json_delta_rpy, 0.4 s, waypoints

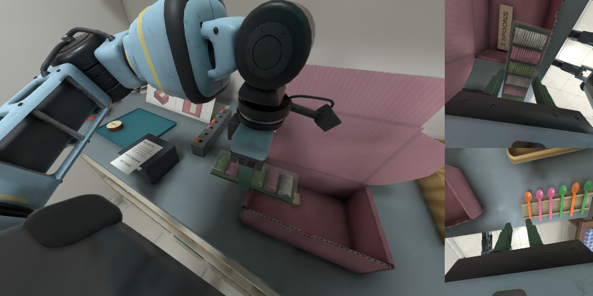R 366 -336 185, 1 0 -100, -1 -100 0, 29. L 405 76 136, 0 1 -100, -100 -6 0, 58. Base. Head 27 43. Camera 215 38 373, 65 34 -69, 46 -89 0

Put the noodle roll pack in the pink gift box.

{"right": {"position": {"x": -0.1, "y": -0.1, "z": 0.3}, "rotation": {"roll": 0.1, "pitch": -0.1, "yaw": 0.0}}, "left": {"position": {"x": 11.2, "y": -131.9, "z": -8.1}, "rotation": {"roll": -0.4, "pitch": -0.1, "yaw": 1.1}, "grip": 0.49}, "base": {"forward": -0.2, "left": -0.1, "turn_left": 0.0}}
